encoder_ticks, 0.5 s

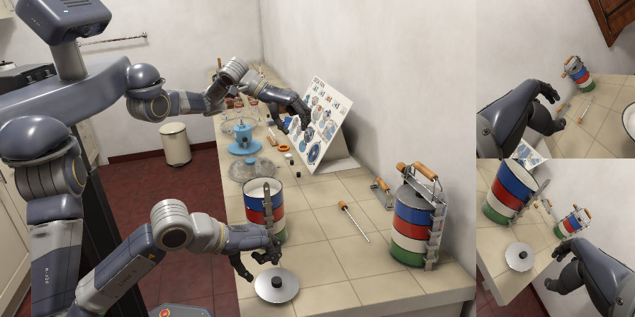R joints 67 38 -69 118 52 -75 -22, 466 -169 944, 27 1 -96, 67 72 20, 46, tips 15 16 125, 24 78 125, 6 77 125, -10 40 66, -21 39 59. L joints 65 74 -63 118 56 -73 33, 512 221 1092, 33 -7 -94, -92 19 -34, 40, tips 15 -19 124, 24 -74 125, 7 -74 125, -10 -40 66, -21 -39 60. Torso joints 564. Base. Camera 599 -676 1471, -25 85 -46, 97 22 -12
2808,2481,1262,3391,2637,1191,1792,46,15,16,125,24,78,125,6,77,125,-10,40,66,-21,39,59,2789,2892,1330,3393,2683,1221,2419,40,15,-19,124,24,-74,125,7,-74,125,-10,-40,66,-21,-39,60,564,0,0,2048

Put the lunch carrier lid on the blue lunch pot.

2658,2510,1193,3266,2639,1263,1685,46,15,16,125,23,78,125,5,77,125,-10,39,66,-22,39,60,2790,2892,1330,3394,2683,1221,2419,40,15,-20,124,24,-74,125,7,-74,125,-10,-40,65,-21,-39,59,564,0,0,2048
